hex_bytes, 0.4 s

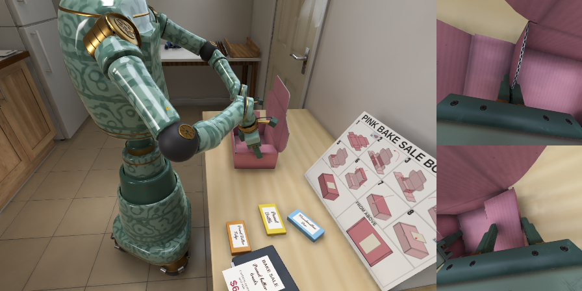R 159 518 720, 37 91 20, 2 21 -98, 52. L 153 584 947, 29 96 0, 1 0 -100, 2. Base. Camera 603, 1 57 82, 100 -1 0

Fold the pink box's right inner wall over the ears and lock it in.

7E08329AD5F7801729860800800800800800800FFF800800800
